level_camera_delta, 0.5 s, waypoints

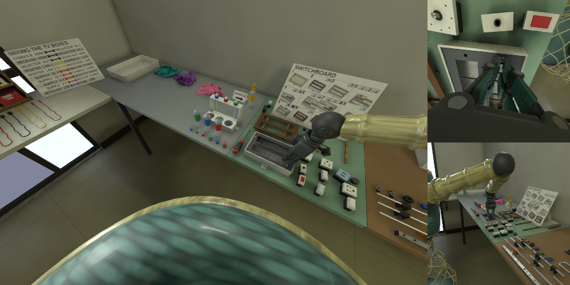R 339 544 348, -10 99 9, -69 0 -73, 8. Base. Camera 602, 0 77 63, 100 0 0

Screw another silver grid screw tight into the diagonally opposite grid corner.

R516500505499607500492 B500500500
